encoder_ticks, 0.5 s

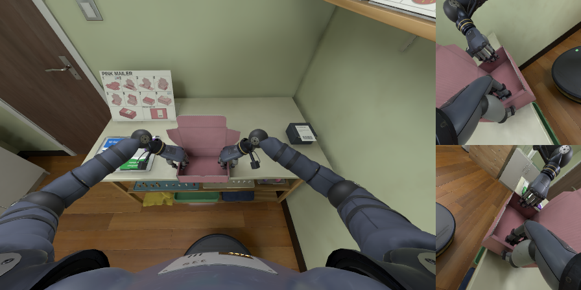R joints 40 30 -57 93 73 -66 -44, 471 -48 838, 0 0 -100, 3 100 0, 10, tips 16 34 124, 21 58 126, 4 58 125, -13 58 122, -28 57 110. L joints 36 46 -51 94 87 -66 -60, 471 181 838, 0 0 -100, -4 100 0, 10, tips 15 -33 124, 21 -58 126, 4 -59 125, -13 -59 122, -28 -59 109. Torso joints 746. Base. Head 0 52. Camera 125 0 1450, 62 0 -79, 0 -100 0
2499,2390,1403,3107,2882,1302,1544,10,16,34,124,21,58,126,4,58,125,-13,58,122,-28,57,110,2460,2577,1463,3115,3037,1301,1368,10,15,-33,124,21,-58,126,4,-59,125,-13,-59,122,-28,-59,109,746,0,0,2048,2047,2639

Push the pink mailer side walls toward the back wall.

2499,2391,1404,3107,2882,1302,1545,0,17,52,118,20,45,122,4,52,123,-13,57,121,-27,56,109,2460,2577,1463,3114,3038,1301,1366,0,16,-46,120,21,-49,123,4,-53,123,-13,-57,121,-27,-56,110,746,0,0,2048,2046,2639
